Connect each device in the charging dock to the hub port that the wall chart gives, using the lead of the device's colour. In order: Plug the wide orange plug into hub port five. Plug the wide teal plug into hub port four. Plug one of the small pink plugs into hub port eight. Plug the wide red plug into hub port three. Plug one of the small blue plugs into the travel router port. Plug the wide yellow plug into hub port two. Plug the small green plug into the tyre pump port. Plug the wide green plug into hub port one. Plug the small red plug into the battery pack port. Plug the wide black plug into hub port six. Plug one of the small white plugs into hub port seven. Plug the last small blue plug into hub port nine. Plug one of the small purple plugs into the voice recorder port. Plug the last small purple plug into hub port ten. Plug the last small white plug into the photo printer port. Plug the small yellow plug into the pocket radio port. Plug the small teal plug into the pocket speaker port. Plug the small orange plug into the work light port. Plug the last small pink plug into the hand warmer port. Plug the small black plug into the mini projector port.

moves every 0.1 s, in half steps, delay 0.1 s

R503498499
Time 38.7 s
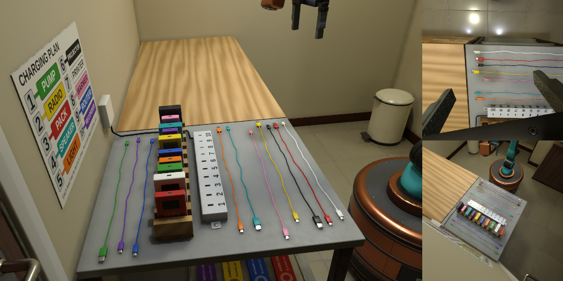C532 R568565498500600500536500407110

B503502498
B510507494
B521513487
B533520480
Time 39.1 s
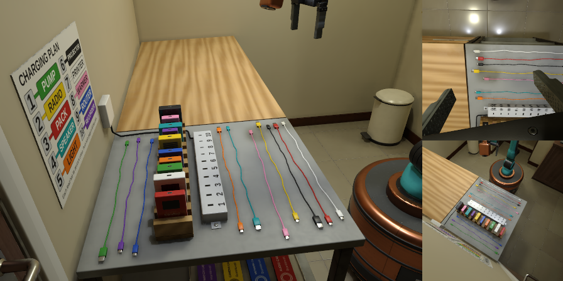C532 R565565497500600500534500406110

R501498498 B543525474
B550530470
B556533466
B559536463
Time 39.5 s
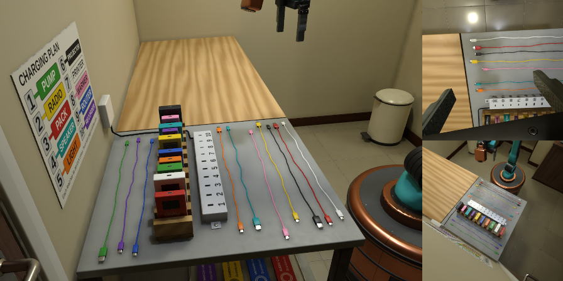C532 R550565493500600500526500404110

B561536463
B560535464
B557533466
B550530469
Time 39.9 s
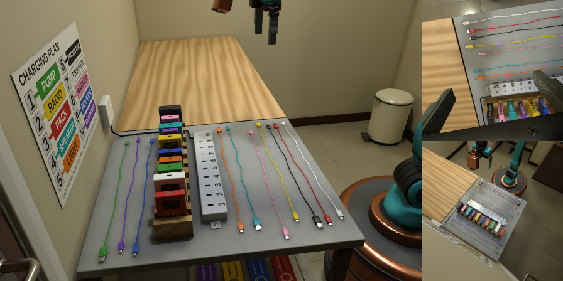C532 R531565489500600500517500401110

B542526474
B533520480
B523514486
hold
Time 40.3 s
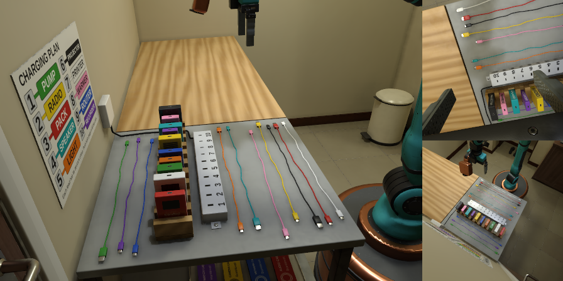C532 R520565487500600500511500401110

hold
hold
hold
hold
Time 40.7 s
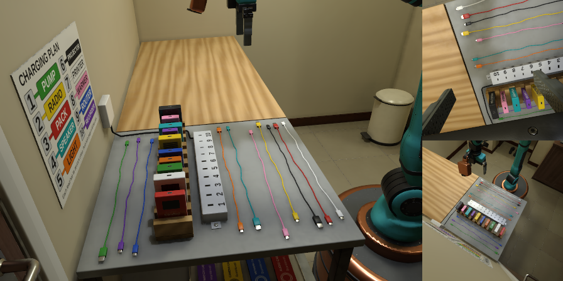C532 R520565488500600500510500401110

hold
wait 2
E488505
E469512
E454519
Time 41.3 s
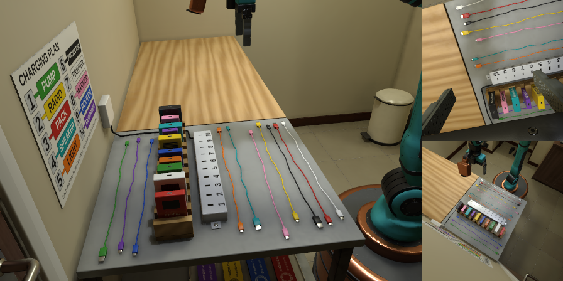C532 R520565487500600500510500401110

E456518
hold
hold
hold
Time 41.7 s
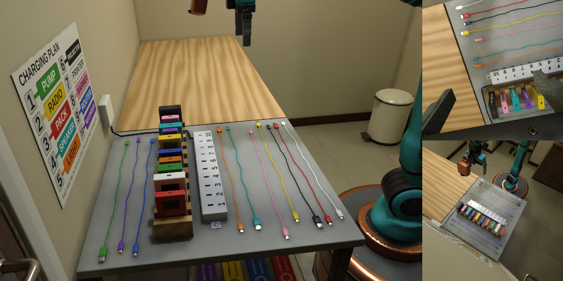C532 R520565487500600500510500401110

hold
hold
hold
R502498498500500500460
R497500490500500502460
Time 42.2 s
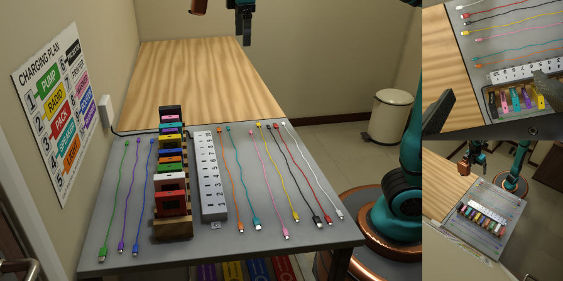C532 R520565487500600500510500401098

R491504475499500506460
R479510450499500512460
R468516424498500518463
R454524397498500524500
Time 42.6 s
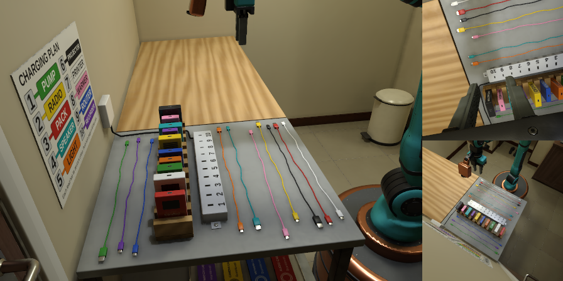C532 R517567482496600499510500401021

R442530377497500530500
R436532363496500534500
R434534358496500534500
R439530367497500532500
